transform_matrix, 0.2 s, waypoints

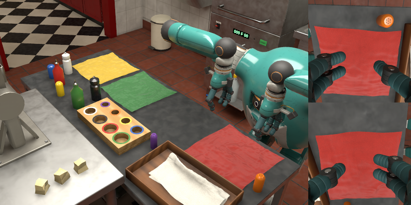R 378 -83 184, -1 0 -100, -100 5 1, 38, tips 0 -29 145, 12 27 146, -12 27 146. L 390 128 184, 1 -1 -100, 100 -5 1, 39, tips 0 29 145, 12 -27 147, -12 -27 147. Base. Camera 1233 515 902, -55 -61 -57, -75 66 0
right matrix: -0.048 -0.999 -0.006 0.378 -0.999 0.048 -0.005 -0.083 0.005 0.006 -1.000 0.184; gripper: 0.038; thumb: 0.000 -0.029 0.145; index: 0.012 0.027 0.146; middle: -0.012 0.027 0.146
left matrix: 0.050 0.999 0.007 0.390 0.999 -0.050 -0.008 0.128 -0.007 0.007 -1.000 0.184; gripper: 0.039; thumb: 0.000 0.029 0.145; index: 0.012 -0.027 0.147; middle: -0.012 -0.027 0.147
base: 0.000 0.000 0.000

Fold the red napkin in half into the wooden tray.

right matrix: -0.047 -0.999 -0.006 0.378 -0.999 0.047 -0.004 -0.082 0.004 0.006 -1.000 0.144; gripper: 0.033; thumb: 0.000 -0.026 0.145; index: 0.012 0.024 0.146; middle: -0.012 0.025 0.146
left matrix: 0.050 0.999 0.006 0.391 0.999 -0.050 -0.008 0.129 -0.007 0.006 -1.000 0.144; gripper: 0.033; thumb: 0.000 0.024 0.145; index: 0.012 -0.024 0.146; middle: -0.012 -0.024 0.146
